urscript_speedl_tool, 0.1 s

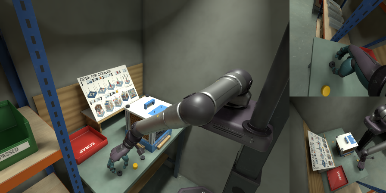R -123 683 533, 0 100 0, -93 0 -36, 36, tips 15 21 124, 24 73 125, 6 73 125, -10 40 66, -22 39 59. Base. Camera 735, 0 46 89, 100 -1 0

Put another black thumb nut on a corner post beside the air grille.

speedl(in_tool([0.001, 0.000, 0.091, 0.00, 0.00, 0.00]), a=5)
rq_move(149)
set_thumb([0.000, 0.000, 0.000])
set_index([0.000, 0.000, 0.000])
set_middle([0.000, 0.000, 0.000])
set_ring([0.000, 0.000, 0.000])
set_little([0.000, 0.000, 0.000])
set_base([0.000, 0.000, 0.00])
